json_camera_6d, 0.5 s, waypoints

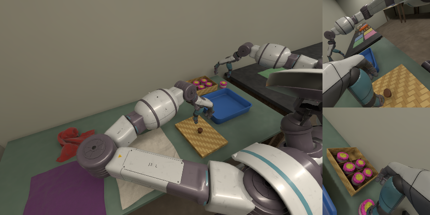R 506 -278 1276, 6 75 65, -74 -41 54, 84, tips 21 6 153, 30 110 154, 5 110 155. L 235 62 880, 6 76 65, -89 34 -32, 62, tips 21 -17 153, 30 -99 155, 6 -99 155. Base. Camera 773, -5 -76 -65
{"right": {"position": [0.506, -0.278, 1.276], "rotation": [-0.674, 0.512, -0.533, -0.737, -0.411, 0.537], "gripper": 0.084, "thumb": [0.021, 0.006, 0.153], "index": [0.030, 0.110, 0.154], "middle": [0.005, 0.110, 0.155]}, "left": {"position": [0.235, 0.062, 0.880], "rotation": [0.461, 0.554, -0.693, -0.886, 0.338, -0.318], "gripper": 0.062, "thumb": [0.021, -0.017, 0.153], "index": [0.030, -0.099, 0.155], "middle": [0.006, -0.099, 0.155]}, "base": [0.000, 0.000, 0.000]}

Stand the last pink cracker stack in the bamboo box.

{"right": {"position": [0.538, -0.256, 1.293], "rotation": [-0.763, 0.454, -0.460, -0.644, -0.474, 0.600], "gripper": 0.084, "thumb": [0.021, 0.006, 0.153], "index": [0.030, 0.111, 0.154], "middle": [0.005, 0.110, 0.155]}, "left": {"position": [0.235, 0.062, 0.880], "rotation": [0.461, 0.555, -0.693, -0.886, 0.338, -0.319], "gripper": 0.062, "thumb": [0.021, -0.017, 0.153], "index": [0.030, -0.099, 0.155], "middle": [0.006, -0.100, 0.155]}, "base": [0.000, 0.000, 0.000]}
